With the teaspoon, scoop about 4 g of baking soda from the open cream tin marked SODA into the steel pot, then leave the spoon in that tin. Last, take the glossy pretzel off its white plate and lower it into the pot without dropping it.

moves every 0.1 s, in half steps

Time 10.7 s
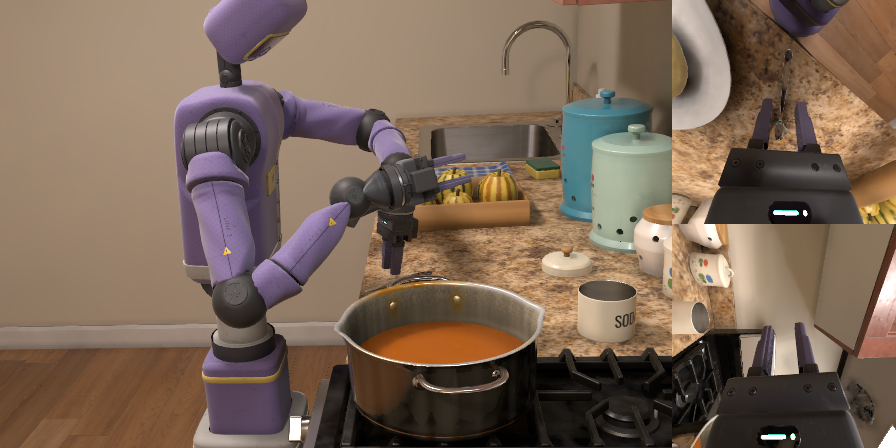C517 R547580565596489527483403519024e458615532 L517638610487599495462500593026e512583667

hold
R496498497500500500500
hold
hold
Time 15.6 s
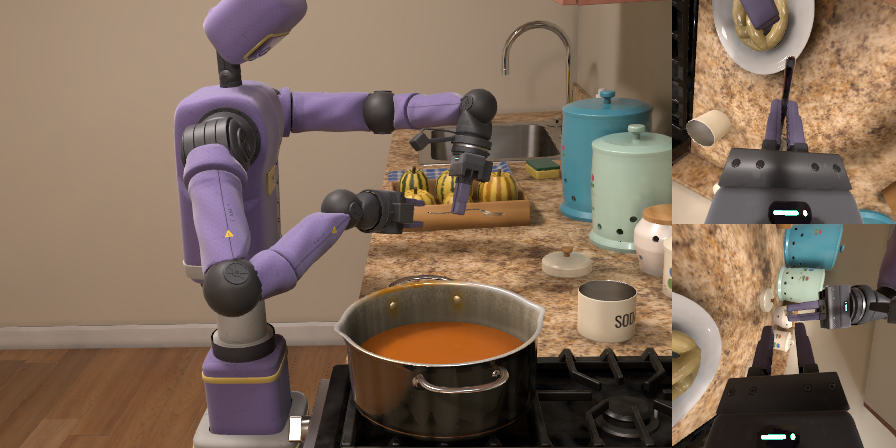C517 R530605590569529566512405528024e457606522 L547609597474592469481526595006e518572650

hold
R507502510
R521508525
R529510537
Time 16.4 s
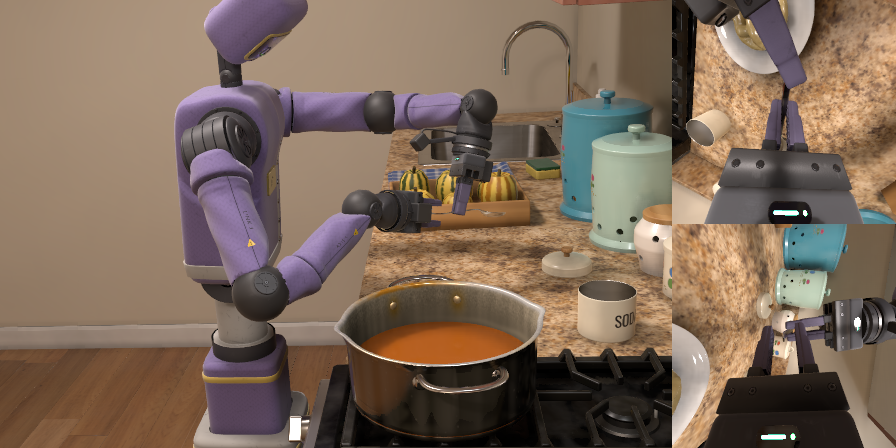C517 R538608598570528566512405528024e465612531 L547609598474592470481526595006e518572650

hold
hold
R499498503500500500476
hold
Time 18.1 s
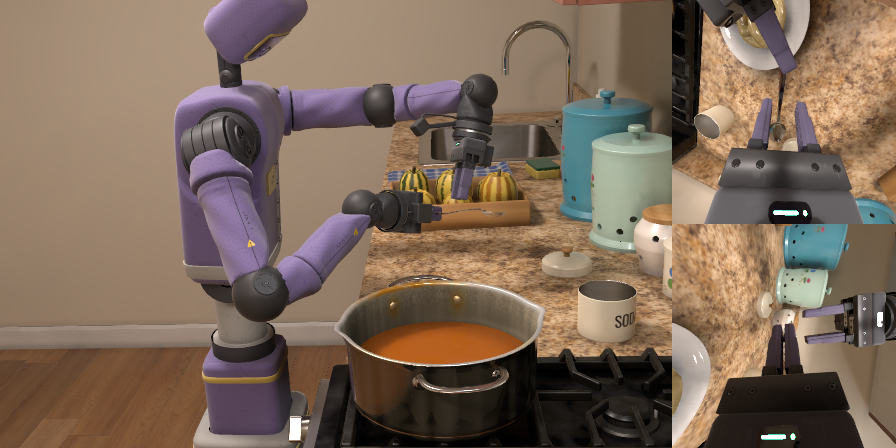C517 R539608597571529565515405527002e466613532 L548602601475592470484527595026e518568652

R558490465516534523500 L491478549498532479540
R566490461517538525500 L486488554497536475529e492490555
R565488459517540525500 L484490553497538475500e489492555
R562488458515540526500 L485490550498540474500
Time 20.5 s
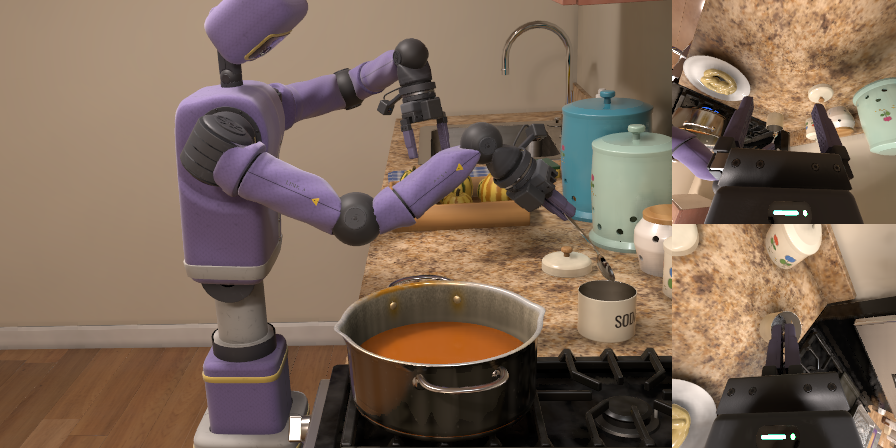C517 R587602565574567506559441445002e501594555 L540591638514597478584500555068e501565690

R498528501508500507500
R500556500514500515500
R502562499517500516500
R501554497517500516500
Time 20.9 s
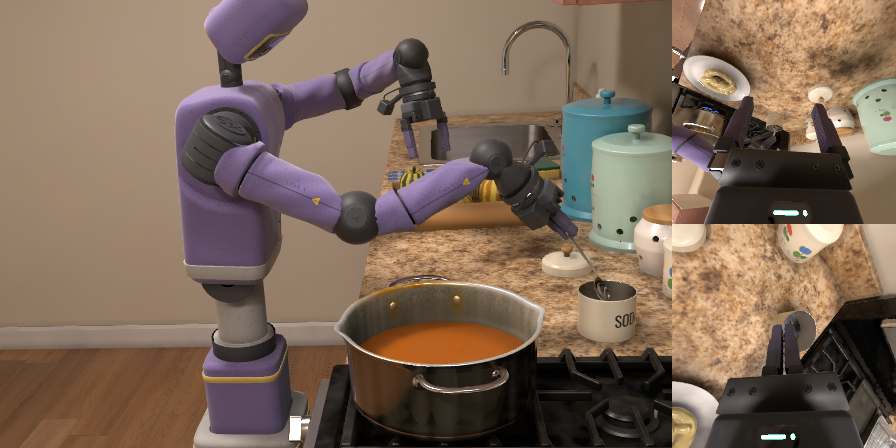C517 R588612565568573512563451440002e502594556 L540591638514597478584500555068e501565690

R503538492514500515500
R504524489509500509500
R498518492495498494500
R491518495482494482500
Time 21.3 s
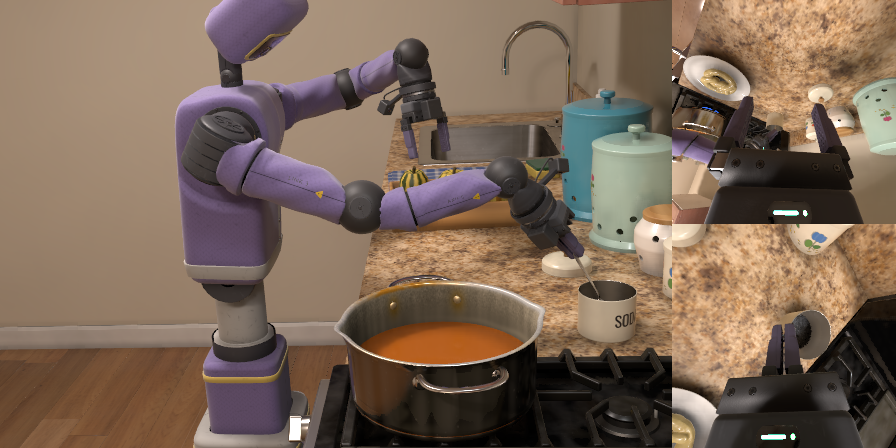C517 R590618564564575516566457438002e503592557 L540591638514597478584500555068e501565690

R490520494478492478500
R495522489480490477500
R497522486480490478500
R497518486482492482500
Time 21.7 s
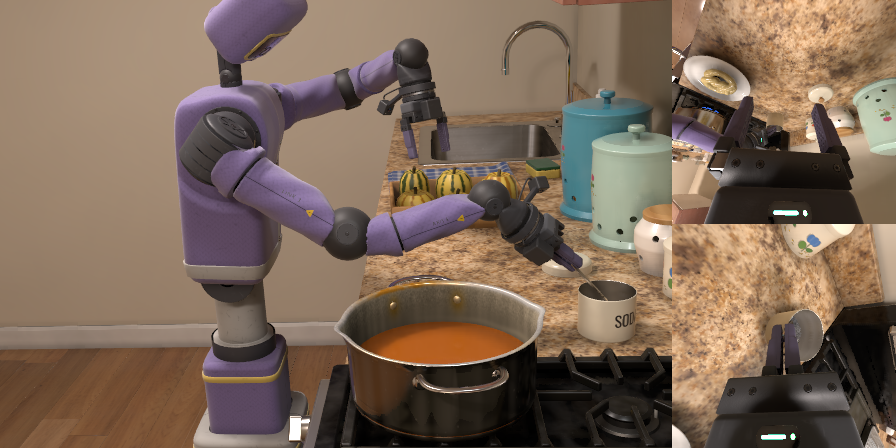C517 R590623562576564509560436452002e497601555 L540591638514597478584500555068e501565689

R492510493482496482500e484520490
R486502503483498479500
R482496509481498476500
R481496512479500475500
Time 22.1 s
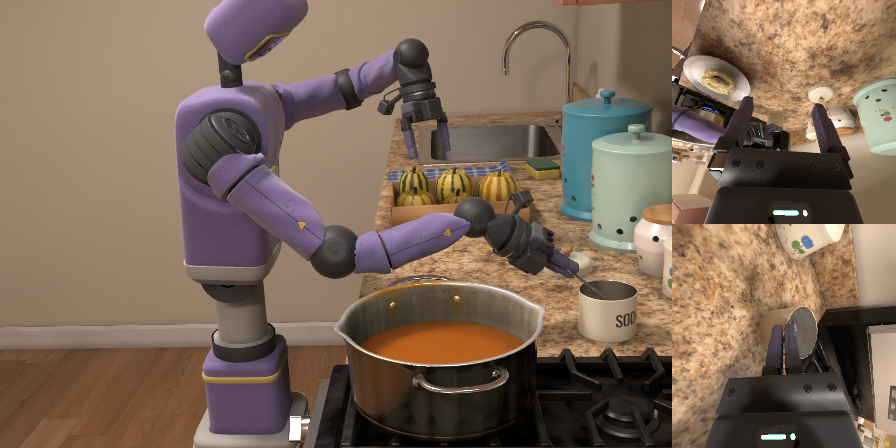C517 R588624562585552503550422463002e492607554 L540591637514597478584500555068e501566689

R484500512478500473500
R486500512477500471500 L497500499
R483492511478500473500
R480482510478498473500
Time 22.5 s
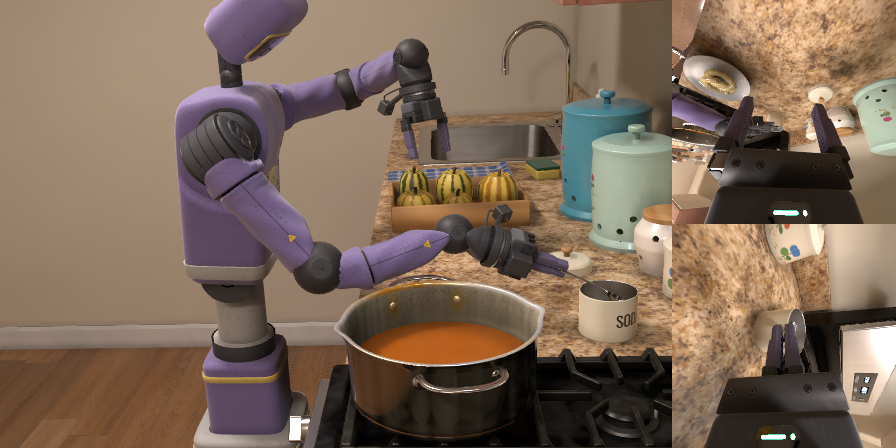C517 R585624565594534495532408478002e485614557 L540592638514597478584500555068e501566689

R480470510480500472500
R479458508480500474500
R478448509481500476500
R479444508482500478500
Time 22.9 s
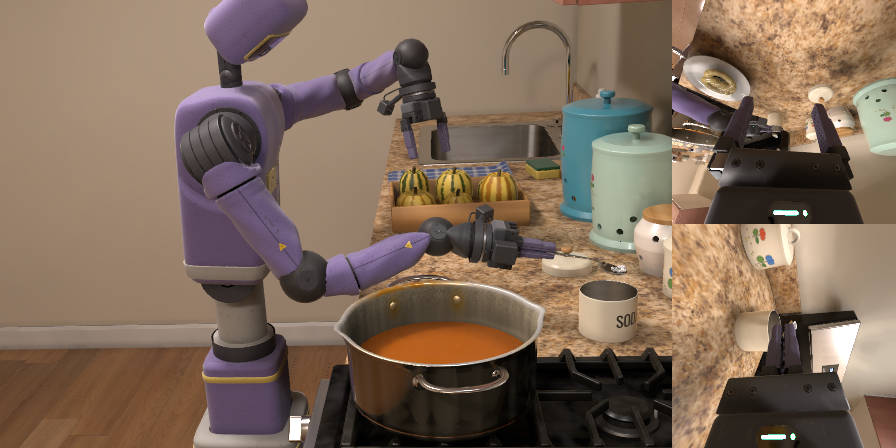C517 R581616567599515492514401493002e479619560 L540592638514597478584500555068e501566689

R487462504488500486500
Re504496498
hold
hold
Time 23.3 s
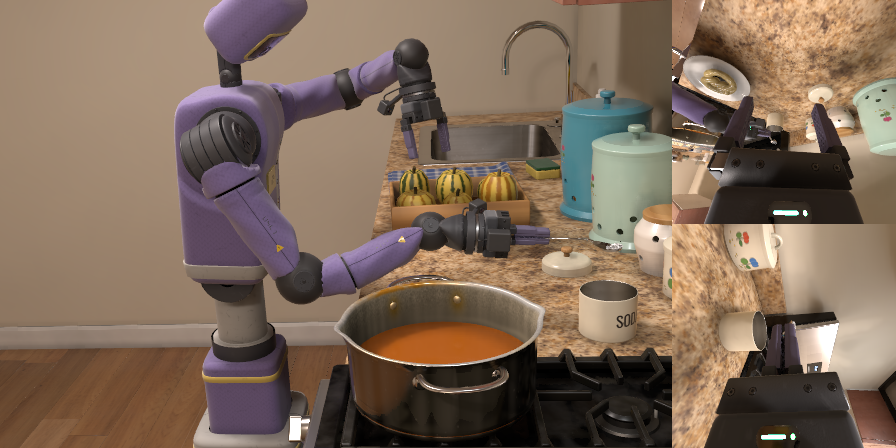C517 R580611568599508491508400498002e478619560 L540592638514597478584500555068e501565689

hold
hold
R488464490498500496500
R482432482496502496500
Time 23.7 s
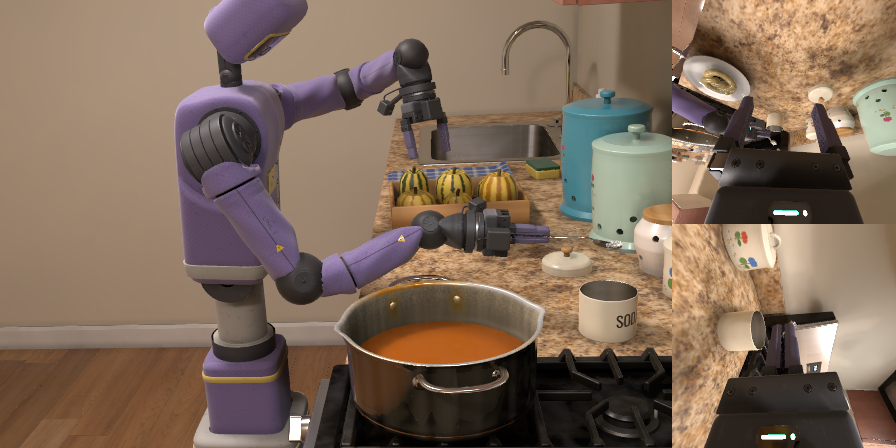C517 R579608567599507491507400499002e478619558 L540592638514597478584500555068e501565689

R478426478496504496500
R475434472497506495500e507490474
R471450463498514496500e503496483
R468466453499522498500e497502499
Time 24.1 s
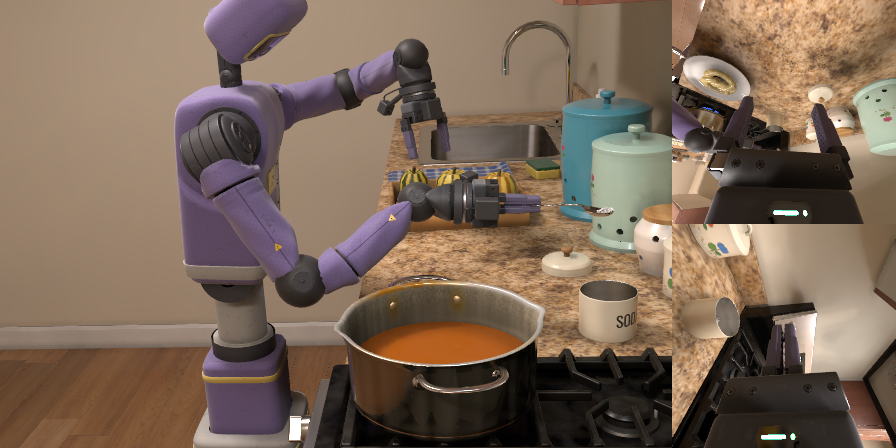C517 R574595561599505485505400501002e479618553 L540592638514597478584500555068e501566689

R465480446499530498500e492508511
R461490439501536497500e489510519
R459496435502538499500e490510521
R457500434503540501500e492508520
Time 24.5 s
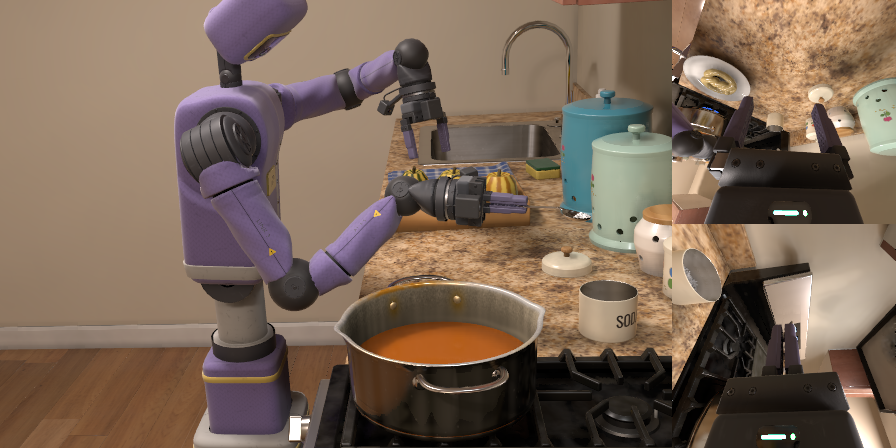C517 R566592549593504462504400499002e475620556 L540592638514597478584500555068e501566689

R457500434502540499500
R457500434502540499500
R455500435503540501500
R456502437503540501500
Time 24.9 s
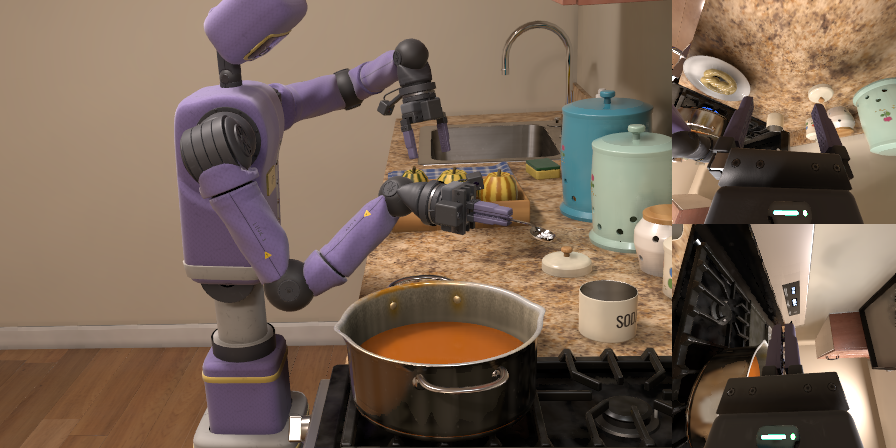C517 R557592535578505437504400496002e474621559 L540592638514597478584500555068e501566689

R456500437500540500500e506498504
R453500436500540500500e508496498
R453500436503540501500e510496502
R453502436503540501500e512494501
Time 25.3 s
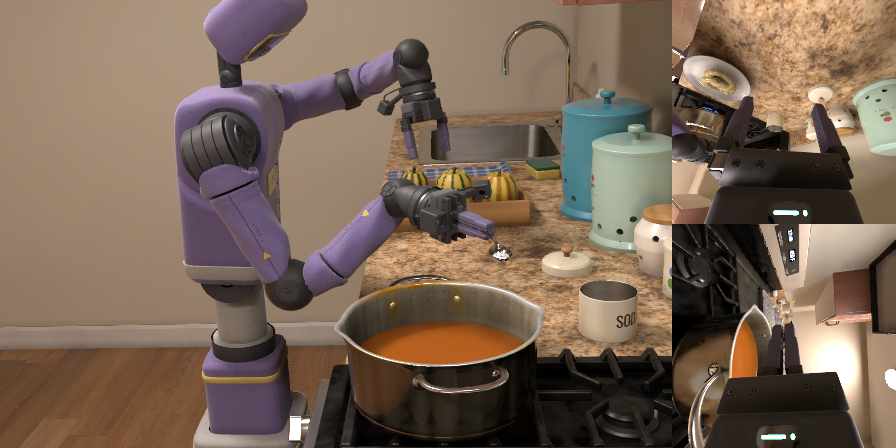C517 R547592522556506418502400495002e474621559 L540592637514597478584500555068e501566689

R452502439502540499500e514492497
R453500441502540499500
R453500441503540501500
R456500446506536499500
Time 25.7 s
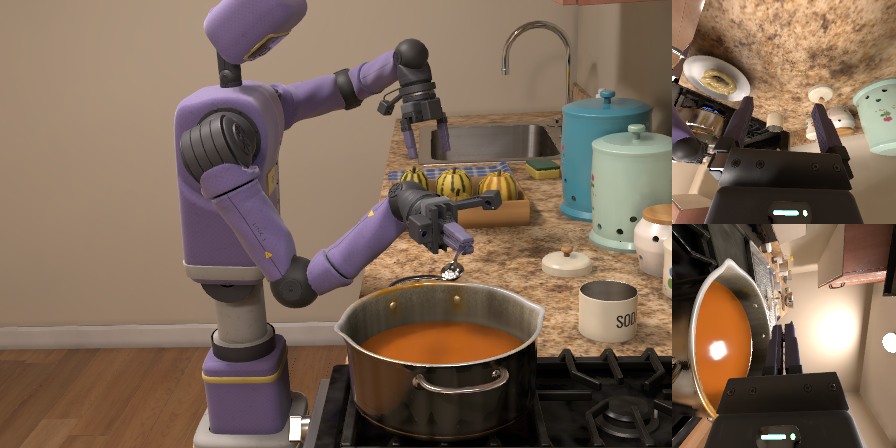C517 R538592509530507405501400492002e477620559 L540592637514597478584500555068e501566689

R465498457516528492500
R476498469528520484500
R484498481536512478500
R489496487541508475500
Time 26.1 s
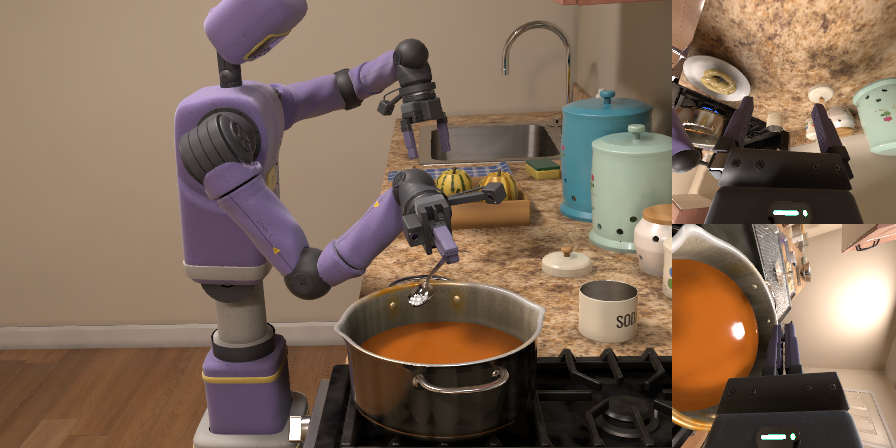C517 R532592501516524404487404474002e483616559 L540592637514597478584500555068e501566689

R491494491544506472500
R492494493544506472500e540466500
R494494492544506472500
R495492494546506471500
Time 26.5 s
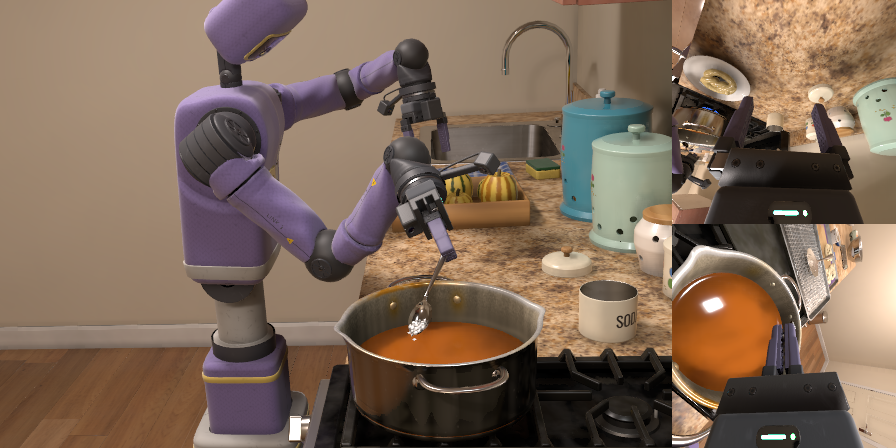C517 R531591500520551416467423446002e491609560 L540592637514597478584500555068e501566689

R496492496546504471500
R496492496544504472500
R495490494544506472500
R496490496542506472500e533448499
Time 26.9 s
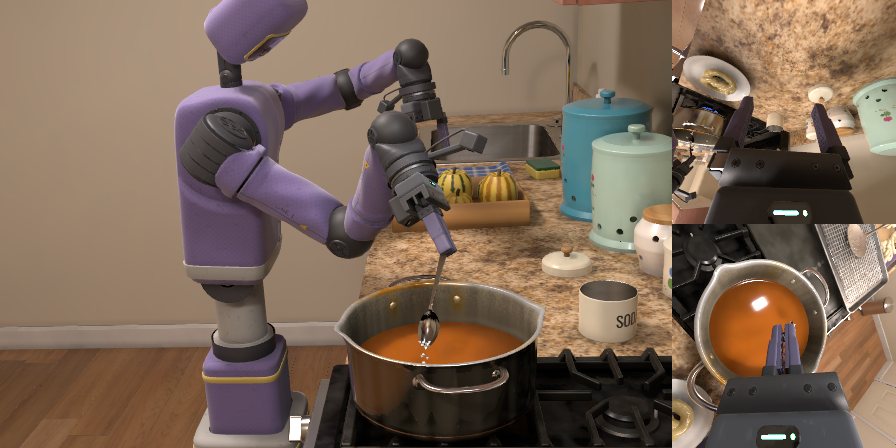C517 R531590498531571437450455426002e499599559 L540592637514597478584500555068e501566689

R496494497525504483500e522464505
hold
R498498501500500500500
hold
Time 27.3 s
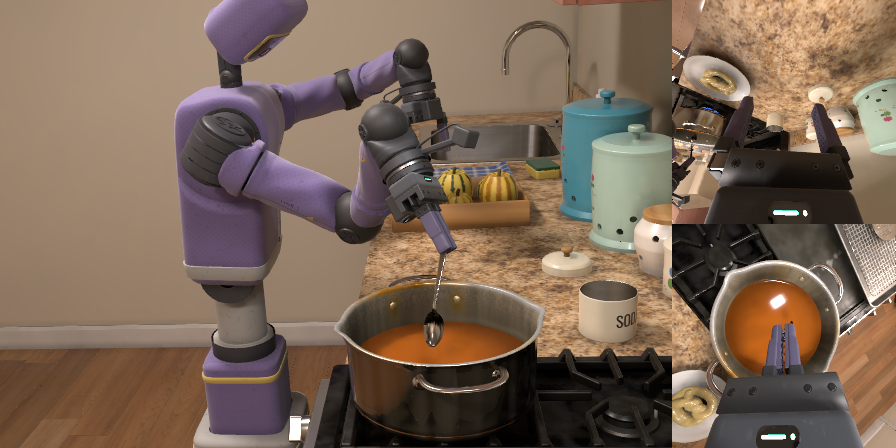C517 R531589498536575444446468422002e502595560 L540592637514597478584500555068e501566689

hold
hold
hold
hold
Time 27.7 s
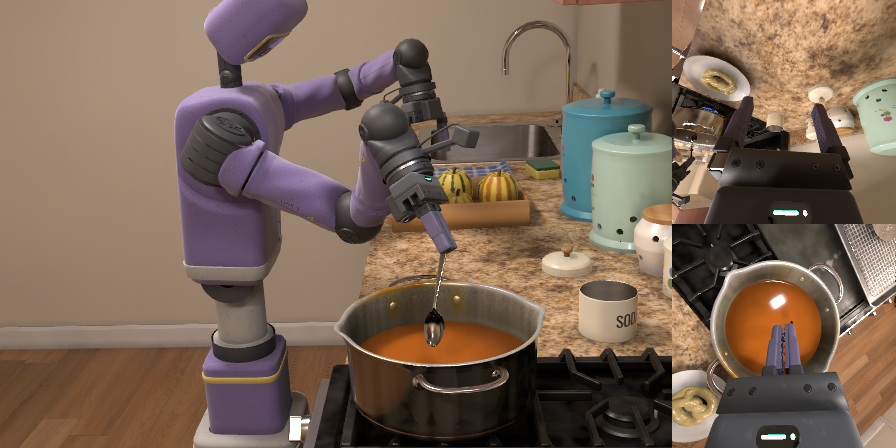C517 R531589498536575444446468422002e502595560 L540592637514597478584500555068e501566689

hold
hold
R515488530495482503500e507490528
R532476560489462505500e510486547
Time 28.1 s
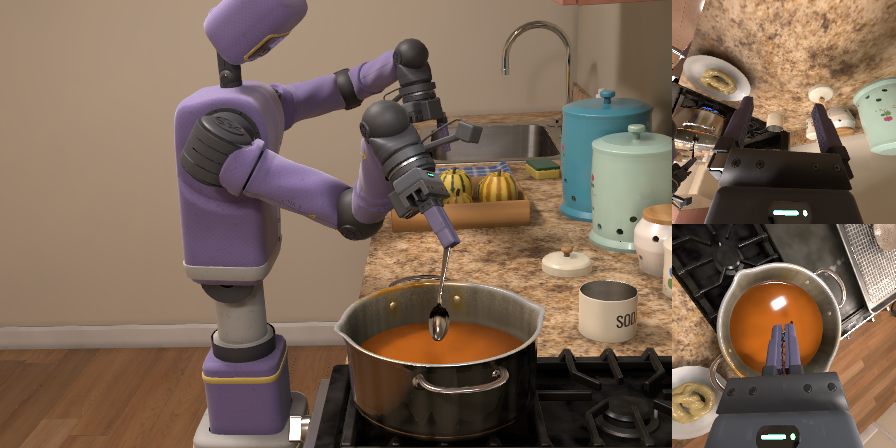C517 R534587502540574446454465418002e503594562 L540591637514597478584500555068e501566689

R540470572486456507500
R541470574486456507500
R540470572487454506500
R539472570487454506500
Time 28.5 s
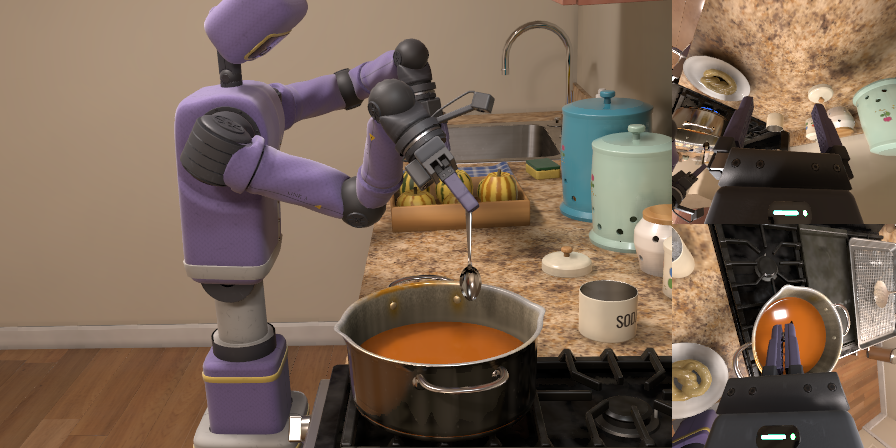C517 R543581518553571454485454412002e504592570 L540592638514597478584500555068e501565689

R541478569489454505500e502496513
R543484570488456504500e499500512
R547496568490458503500e497502517
R549508567492458502500
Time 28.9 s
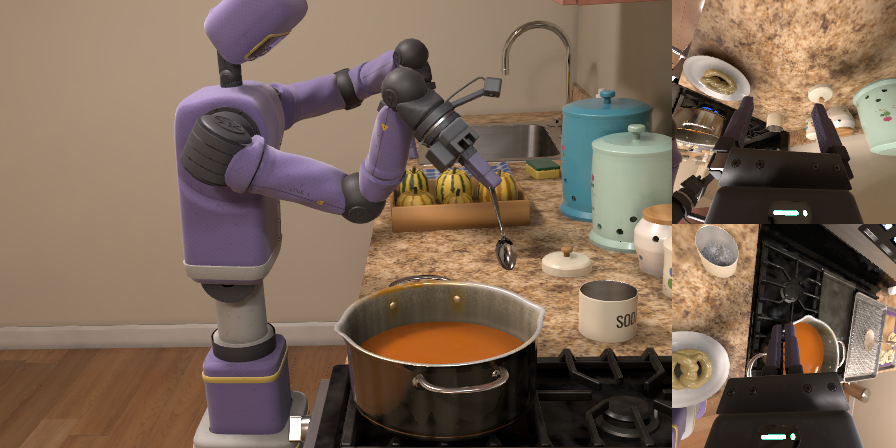C517 R554579534564569467515447417002e504591574 L540592638514597478584500555068e501565689

R553524563492460502500e492514511
R557536561494462501500e488526495
R558546558496462497500e488530484
R559552556498462496500e488526484
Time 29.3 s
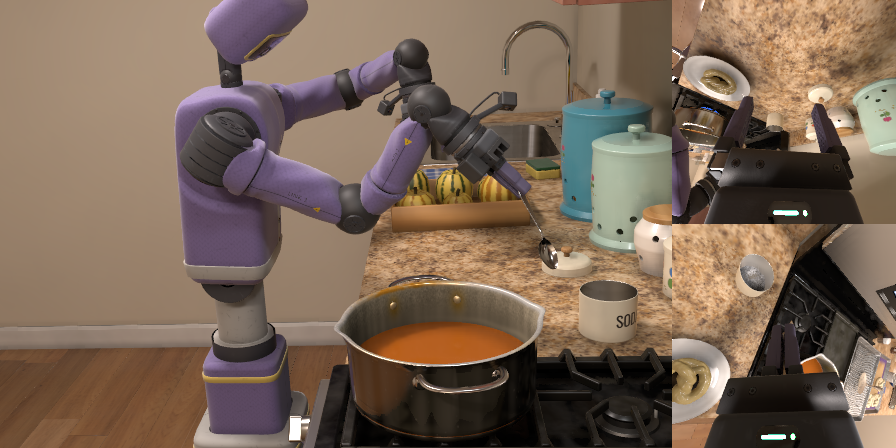C517 R567587547571568483537443427002e501596574 L540592638514597478584500555068e501566689

R560554558498464496500e491518482
R560554558496464497500e496510482
R558554558497462499500e501500488
R553552554499466498500
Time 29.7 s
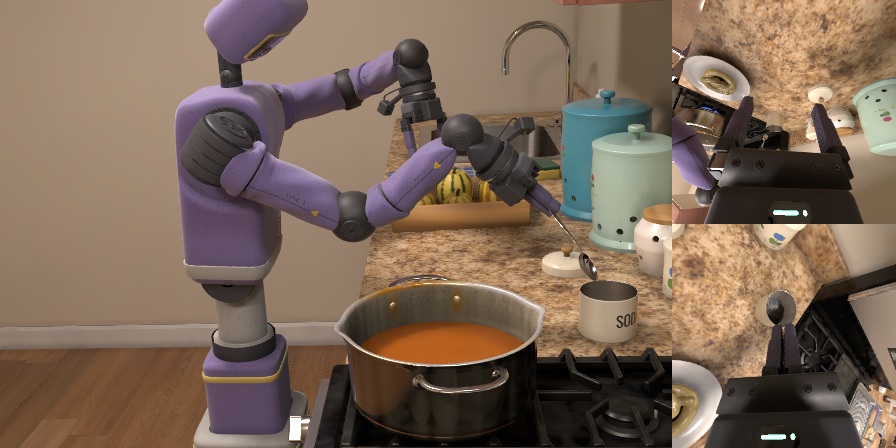C517 R581599560574568501555441441002e500598572 L540592638514597478584500555068e501566690

R529530532501480497500
R504508509501492497500
hold
R496500497
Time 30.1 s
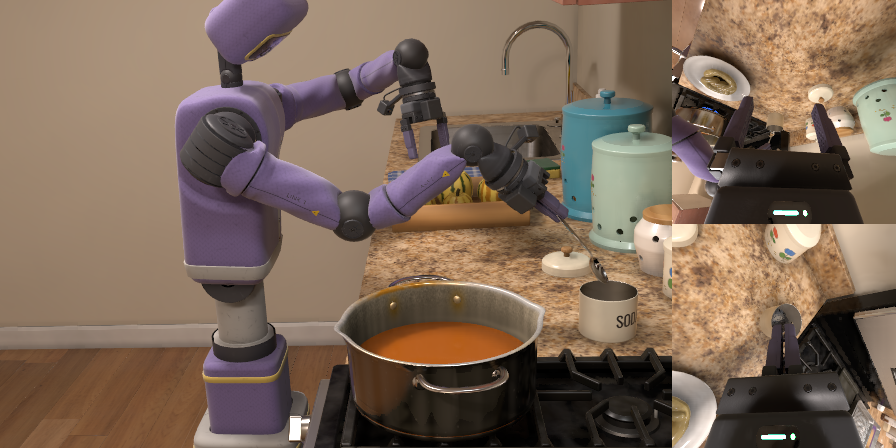C517 R584602563574567506558440445002e500598571 L540592638514597478584500555068e501566690

hold
hold
hold
hold
hold
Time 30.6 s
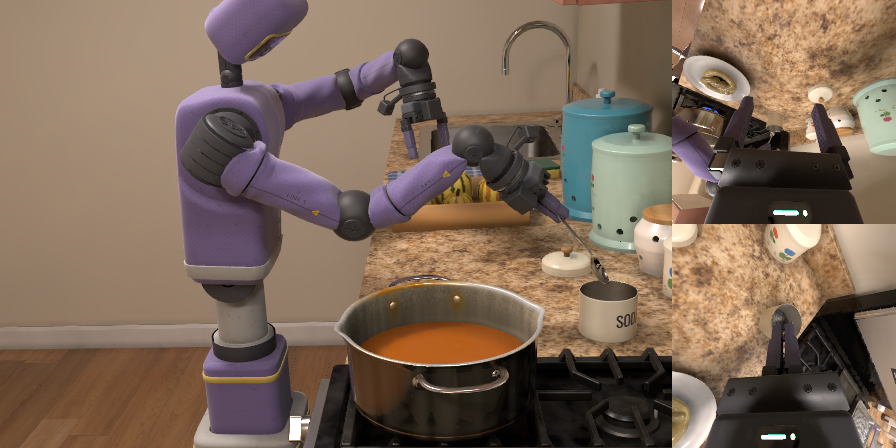C517 R584602563574567505558440445002e501598571 L540592638514597478584500555068e501566689

hold
hold
hold
R496526493510500511500
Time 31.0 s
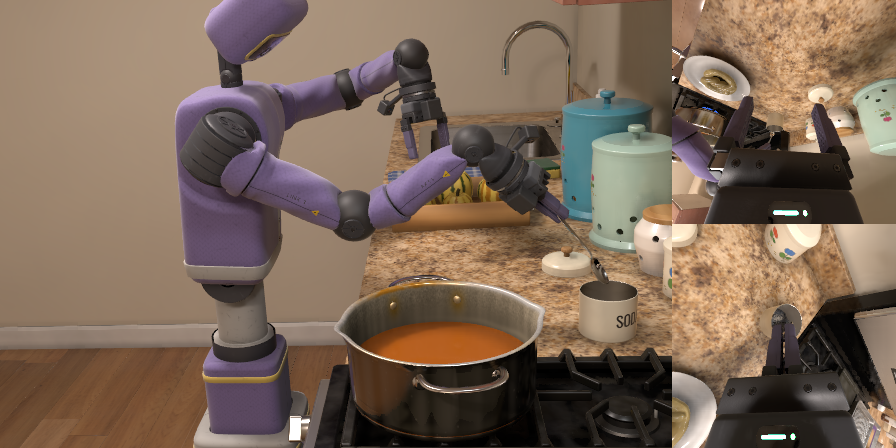C517 R584602563574567505558440445002e501598571 L540592638514597478584500555068e501566689

R498552487521500521500
R501558484525500523500
R502550486523500520500
R502536486517500516500
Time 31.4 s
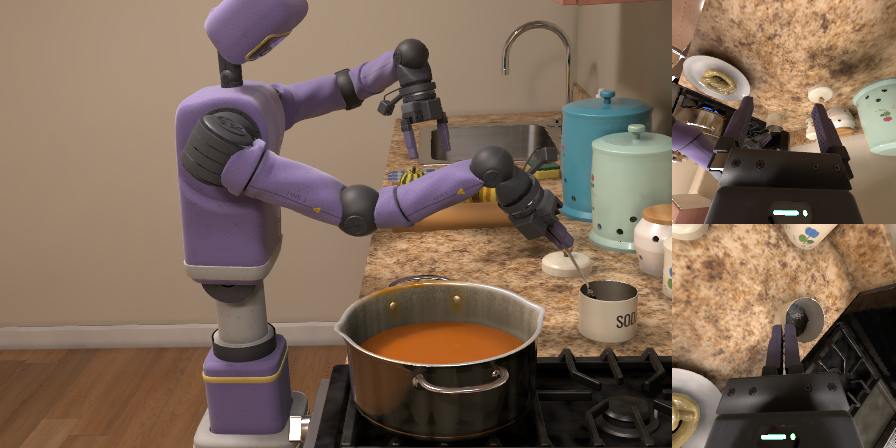C517 R585614560563576518566460436002e503594567 L540592637514597478584500555068e501566689

R504524489509502509500
R500518496496504496500
R495516503483508484500
R496518506477510480500
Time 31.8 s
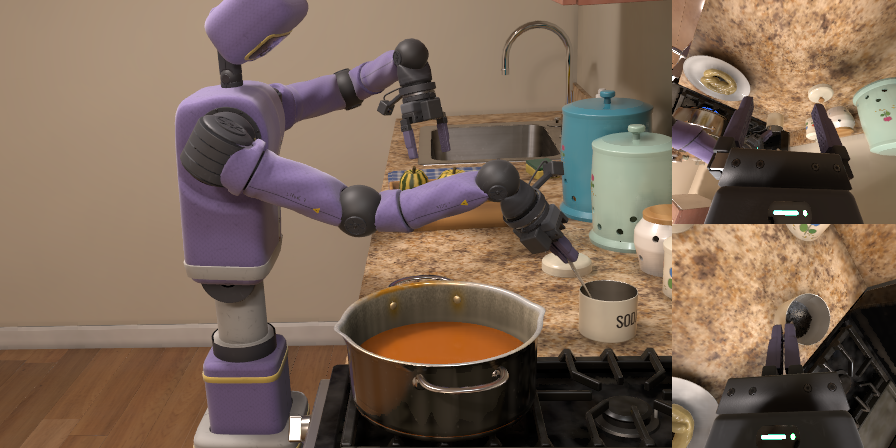C517 R586618559565574514563457435002e502596567 L540592638514597478584500555068e501566690

R503520505477510480500
R507520501477512480500
R508520498479512484500
R508516498480510486500
